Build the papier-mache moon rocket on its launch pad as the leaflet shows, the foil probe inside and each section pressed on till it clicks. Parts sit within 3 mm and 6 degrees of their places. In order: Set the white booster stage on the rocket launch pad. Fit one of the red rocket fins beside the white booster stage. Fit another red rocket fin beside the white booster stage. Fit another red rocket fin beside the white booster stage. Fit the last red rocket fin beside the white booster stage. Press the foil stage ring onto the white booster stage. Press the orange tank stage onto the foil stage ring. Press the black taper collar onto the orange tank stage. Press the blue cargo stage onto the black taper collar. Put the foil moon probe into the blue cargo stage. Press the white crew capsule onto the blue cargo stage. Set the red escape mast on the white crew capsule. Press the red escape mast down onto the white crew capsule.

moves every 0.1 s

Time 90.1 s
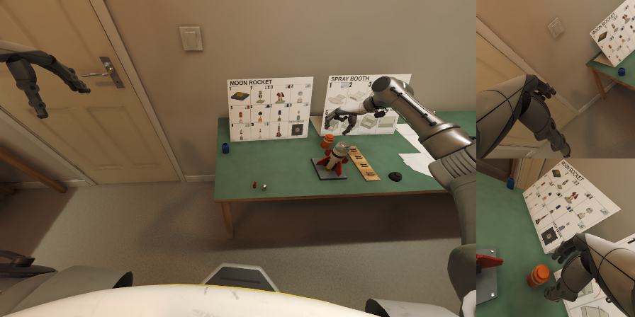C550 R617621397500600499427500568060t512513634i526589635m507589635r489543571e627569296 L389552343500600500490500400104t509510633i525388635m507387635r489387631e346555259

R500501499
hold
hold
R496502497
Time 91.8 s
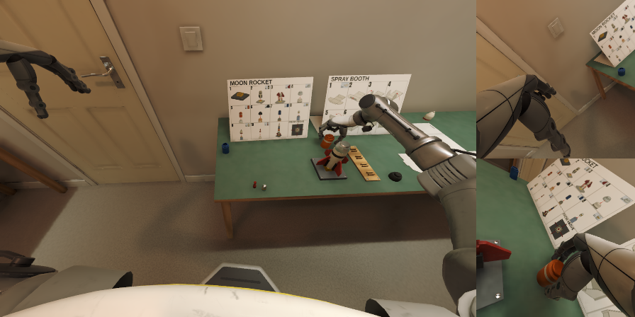C550 R614636396501600500427500568053t513516634i526585636m507586635r489543571e626577295 L389552344500600500490500400104t509510633i525388635m507387635r489387631e346555260

Ri500495500
Rt501504500i500495500m500495500
R500499499t501504500i500495500m500495500
Rt501504500i500494500m500495500
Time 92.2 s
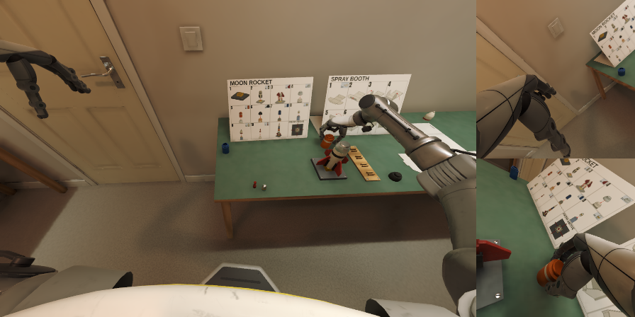C550 R614636396501600500427500568041t514522634i526579636m507579635r489543571e625577295 L389552344500600500490500400104t509510633i525388635m507387635r489387631e346555260

Rt501504500i500495500m500495500
R500499499t500501500i500499500m500499500
Rt501511498i499495499m500496499r500501498
Rt502523495i498490498m500491497r500500497
Rt503529491i498486496m500487495r500500497
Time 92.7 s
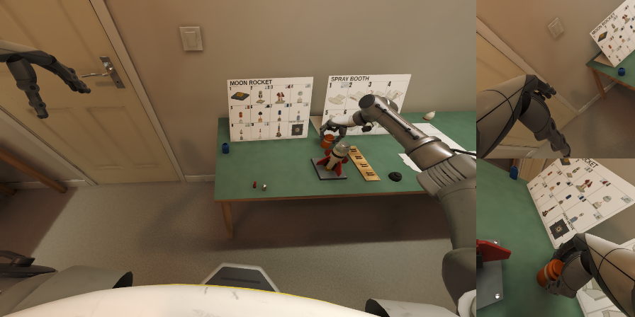C550 R614636396501600500427500568037t514524634i526577636m507577635r489543569e625577295 L389552344500600500490500400104t509510633i525388635m507387635r489387631e346555260

Rt502528492r500500497
R500498499t502528492i498484496m500485495r500500497
R500493499t502528492r500500497
R500485498t502528491r500500497
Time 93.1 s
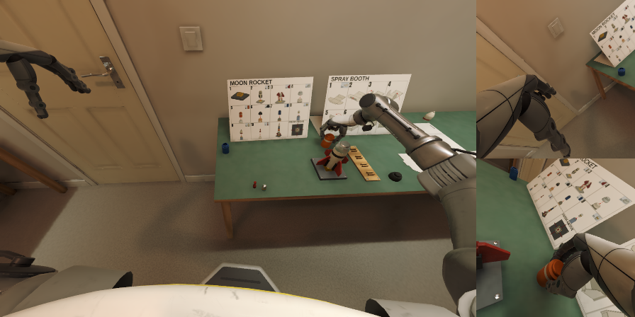C550 R614634396501600500427500568036t514524634i526576635m507577635r489543565e625577295 L389552344500600500490500400104t509510633i525388635m507387635r489387631e346555260

R499474495t502529491r500501497e508487496
R498464490t502529491r500501497e514482492
R496455484t502529491r500501497
R495450479t502528491r500501498
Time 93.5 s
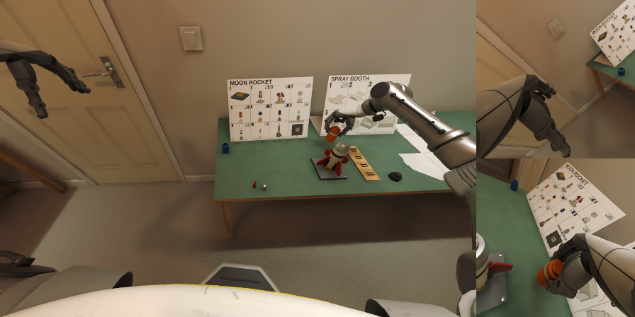C550 R613618392501600500427500568036t514524634i526576635m507577635r489545561e632570290 L389552344500600500490500400104t509510633i525388635m507387635r489387631e346555260

R494448476t502528492
R494448475t502528492r500502499
R494449474t502528492
R493450473t502529491m499486495
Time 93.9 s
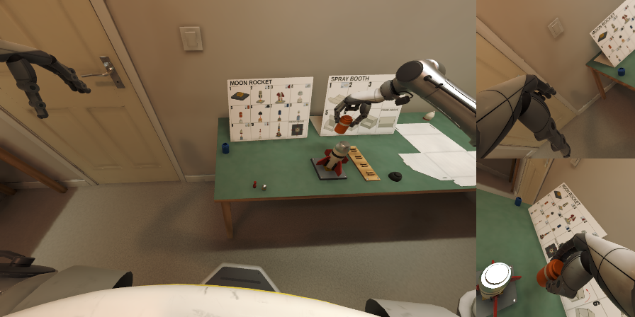C550 R610597381501600501427500568036t514524634i526576635m507577635r489547560e640561281 L389552344500600500490500400104t509510633i525388635m507387635r489387631e346554260

R492460467t502529491e515478478
R490471461t502529491e517481470
R489486456t502528492e517485466
R489498456t502528492e515491465
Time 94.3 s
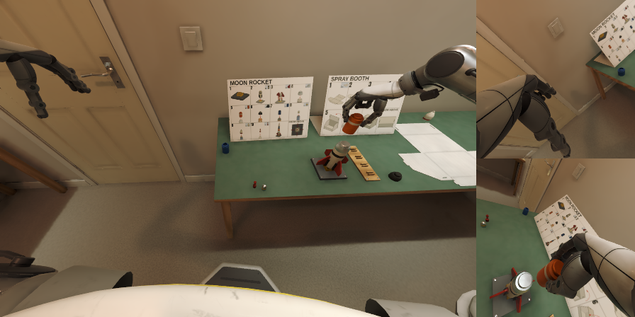C550 R606587365501600501427500568036t514524634i526576635m507577635r489547560e647552269 L389552344500600500490500400104t509510633i525388635m507387635r489387631e346554260

R492508467t502528491e510497474
R495514481t502529491e505500486
R498514492t502528491e502503494
R499510498t502528492e500505500
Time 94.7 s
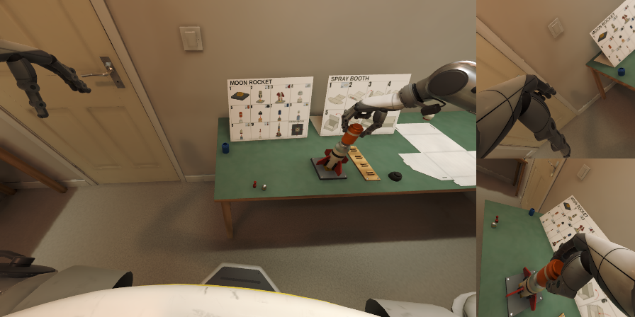C550 R604592358501600500427500568036t514524634i526576635m507577635r489547560e650551260 L390552344500600500490500400104t509510633i525388635m507387635r489387631e346554260

R500505499t502528492e499506502
Rt502528492e499502503
Rt502528492
Rt502528492
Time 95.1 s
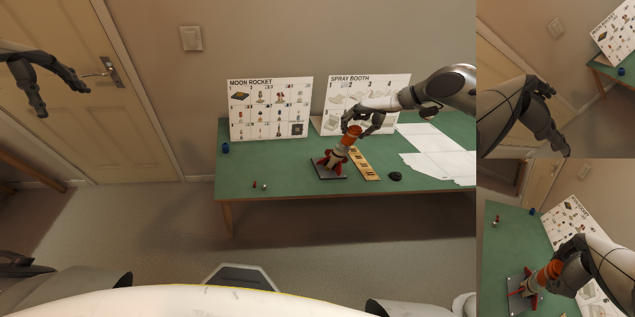C550 R604593358501600500427500568036t514524634i526576635m507577635r489547560e650551260 L390552344500600500490500400104t509510633i525388635m507387635r489387631e346554260

Rt501528492
Rt501528492
R500501499t501528492
R500503499t501528491
R500504499500500501500t501528491
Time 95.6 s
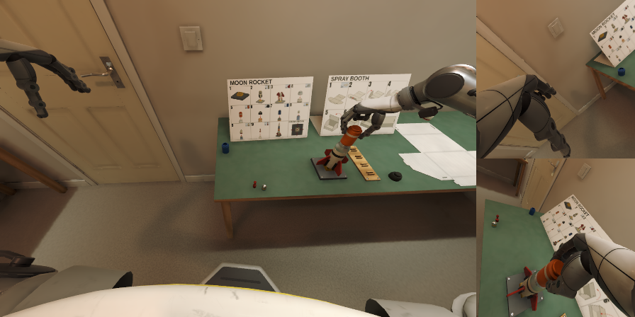C550 R604593358500600500427500568036t514524634i526576635m507577635r489547560e650552260 L389552344500600500490500400104t509510633i525388635m507387635r489387631e346554260

R500504499t501528492
R500505499t501528492
R500505499t501528492
R500503499t501528492
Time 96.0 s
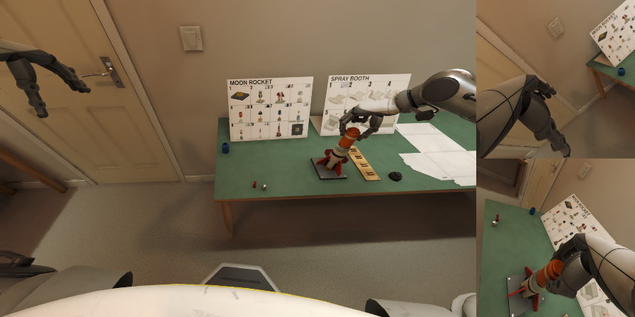C550 R604595358500600500427500568036t514524634i526576635m507577635r489547560e650553260 L389552344500600500490500400104t509510633i525388635m507387635r489387631e346554260

R501501499t501528492
Rt501528492
Rt501528492
Rt501528492
R500500499t502536487i498480494m499482493
R500501499t502538486i498479494m499481493
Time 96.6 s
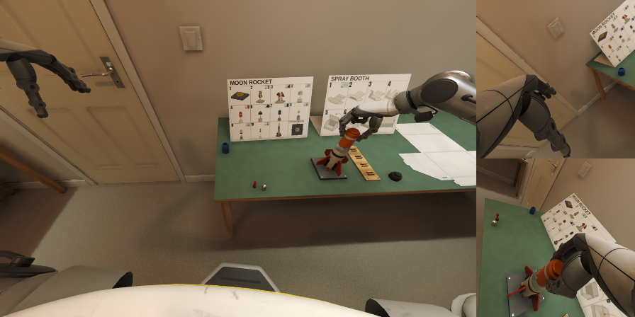C550 R604596358500600500427500568035t514524634i526576635m506576635r489547560e650553260 L389552344500600500490500400104t509510633i525388635m507387635r489387631e346554260

R500503499t502538486
R500505499t502539486m500481493
R500508499t502538486
R500510499t502538486
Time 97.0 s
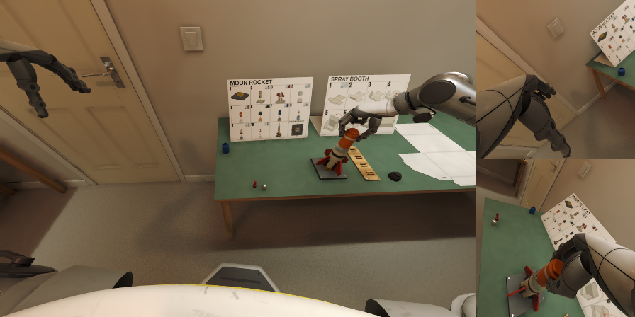C550 R604597359500600500427500568035t514525634i526576635m506576635r489547560e651554260 L390552344500600500490500400104t509510633i525388635m507387635r489387631e347554260

R501511499t502538486
Rt504539486
R501507499499501500500t504539486
R501503499t504539486
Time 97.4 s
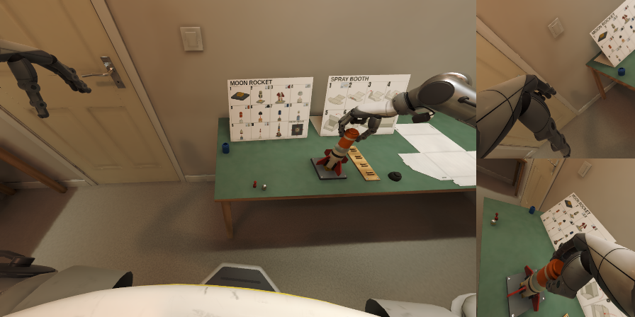C550 R604597359500600500427500569035t514525634i527576635m506576635r489547560e651554261 L390552344500600500490500400104t509510633i525388635m507387635r489387631e347554261

R501501498t504539486
R501501498500501500500t504539486
Rt504539486
Rt504539486
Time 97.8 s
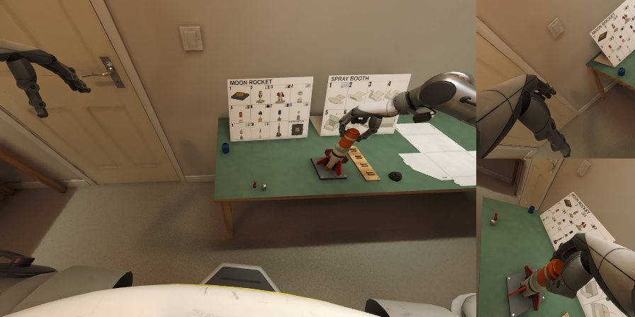C550 R604597358500600500428500569035t514525634i527576635m507576635r489547560e651553260 L390552344500600500490500400104t509510633i525388635m507387635r489387631e346554260

Rt504539486
R500501499t502521495i498490498m500490497
R500499499t500500499i500499500m500499500
Rt500499500i500501500m500501500
hold
Rt500501500i500501500m500501500
Rt500501500i500501500m500501500
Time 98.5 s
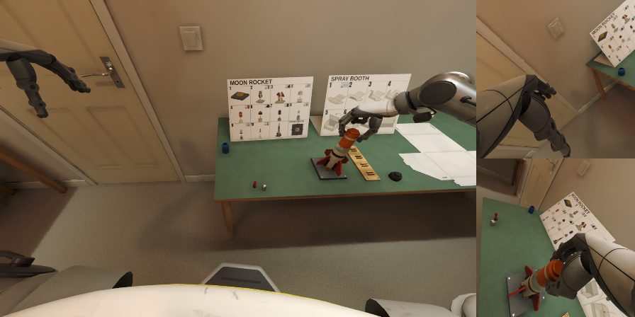C550 R604596358500600500428500569040t514522634i527578636m507578635r489547560e650553260 L389552344500600500490500400104t509510633i525388635m507387635r489387631e346554260

R500496499t499496500i500505500m500505500
R500491499t499492500i499509500m500509500r500498505
R501482499m500509500
R501473499t499496500m500504500r500499506
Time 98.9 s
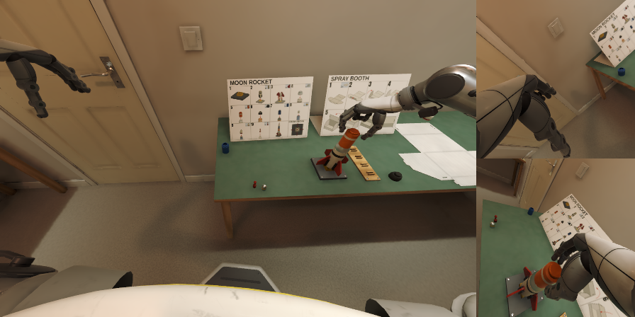C550 R604591358500600500428500569056t513515634i526586636m507588635r489545565e650552260 L389552344500600500490500400104t509510633i525388635m507387635r489387631e346554260

R507470497500503500500t500499500r500499506
R517472495500508500500m500499500r500499505
R531480493500515500500t500501500r500499504
R543489490500521500500
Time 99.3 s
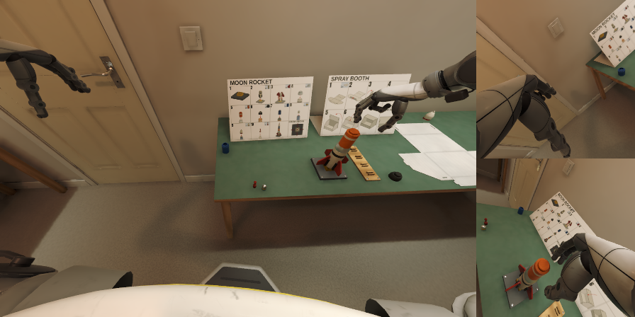C550 R613581356500600500440500580056t513515634i526587636m507587635r489544571e652545255 L389552344500600500490500400104t509510633i525388635m507387635r489387631e346554260

R551497488500524500500
R554500487500526500500
R552505488500526499500
R549513489500527499500
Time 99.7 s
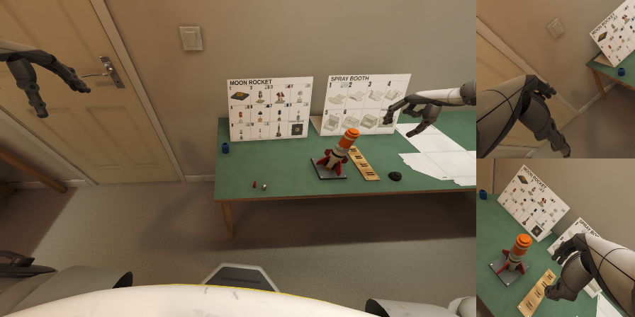C550 R635583352500600500474500597056t513515634i526587636m507587635r489544571e653537242 L389552344500600500490500400104t509510633i525388635m507387635r489387631e346554260

R544524490500527499500
R539534491501526499500
R535541491501526499500
R534545491500527499500
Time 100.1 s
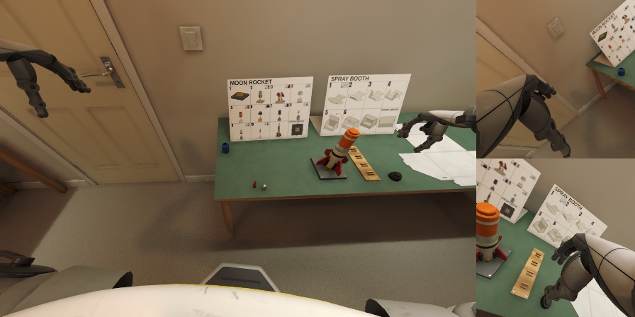C550 R652597348500600500513500599056t513515634i526587636m507587635r489544571e653535235 L389552344500600500490500400104t509510633i525388635m507387635r489387631e346554260

R533546492500527499500
R533546492500527499500
R533545492500526499500
R532545492500525499500
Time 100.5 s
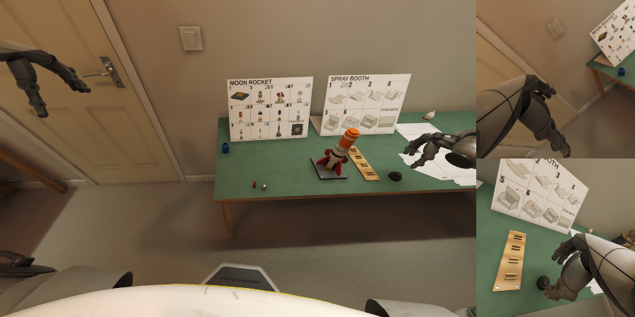C550 R666616345500600499550501587056t513515634i526587636m507587635r489544571e655544235 L389552344500600500490500400104t509510633i525388635m507387635r489387631e346554260

R527542493501522499500e501531507
R520538495501517499500e500528509
R512528497500511499500e499524508
R505519498
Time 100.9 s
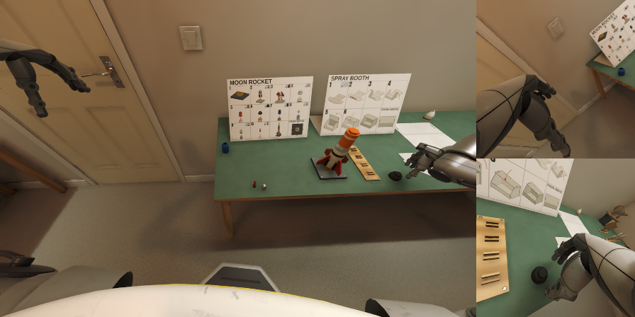C550 R674630343500600499567501574056t513515634i526587636m507587635r489544571e654555237 L389552344500600500490500400104t509510633i525388635m507387635r489387631e346554260

R501510499500502499500
hold
hold
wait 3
R499499500
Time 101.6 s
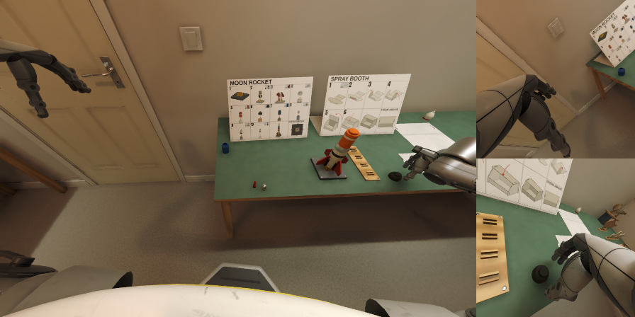C550 R674632343500600499568500573056t513515634i526587636m507587635r489544571e654557238 L389552344500600500490500400104t509510633i525388635m507387635r489387631e346554260

hold
R499499499
hold
hold
R498503503t500502500i500498500m500498500
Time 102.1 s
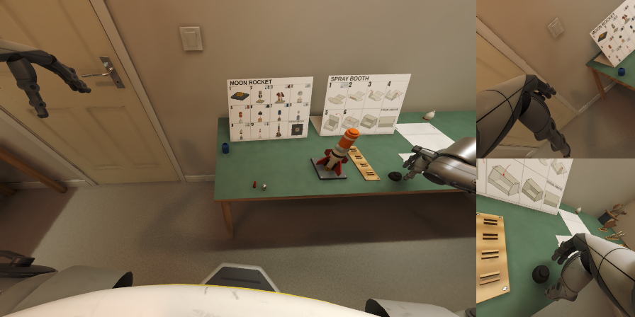C550 R674632343500600499568500573056t513515634i526587636m507587635r489544571e654558238 L389552344500600500490500400104t509510633i525388635m507387635r489387631e346554260

R496508507t500503500
R496516507t501510499i499495499m500496499r500500498
R498521504t500502500i500499500m500499500r500499500
R499518501t500498500r500500501
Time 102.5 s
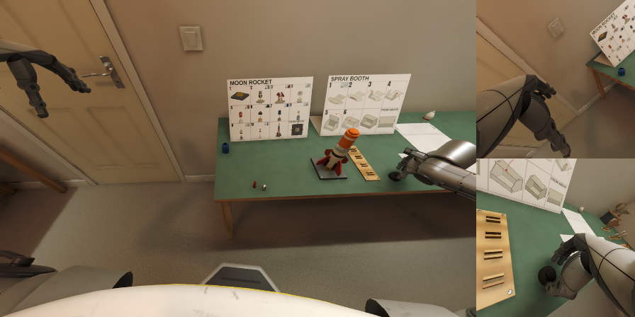C550 R673639346500600499568501573045t514522634i525583635m507584635r489543570e653564241 L389552344500600500490500400104t509510633i525388635m507387635r489387631e346554260

R500512499r500500501
R499506499
hold
hold
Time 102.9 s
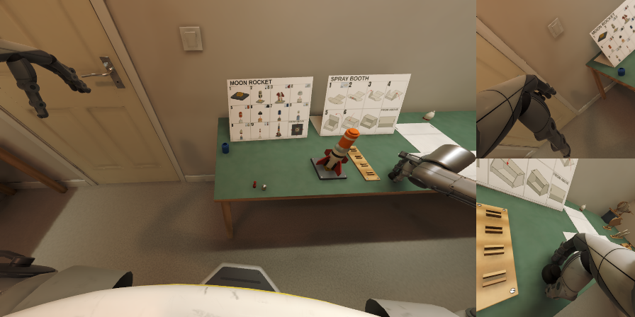C550 R673642346500600499568500573051t513517634i526584636m507584635r489543571e653566241 L389552344500600500490500400104t509510633i525388635m507387635r489387631e346554260

hold
R500499499t501504500i500496500m500497500
R501500499t501505500i500495500m500495500
Rt501505500i500495500m500495500
Rt501504500i500494500m500495500
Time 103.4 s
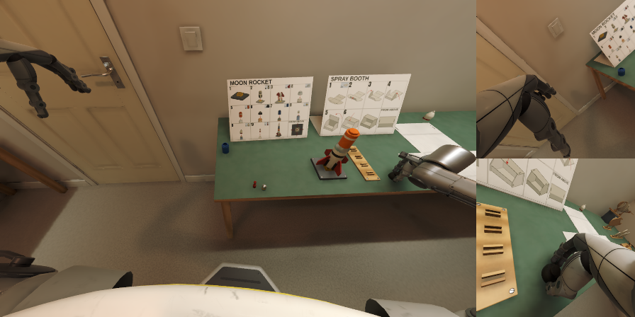C550 R673643346500600499568500573041t514522634i526579636m507579635r489543571e653567241 L389552344500600500490500400104t509510633i525388635m507387635r489387631e346554260

Rt501503500i500494500m500495500
Rt500503500i500494500m500495500
Rt500499500i500500499m500498500
Rt500506499i499497499m500498499r500500499
Rt501514497i499494498m500496498r500500497
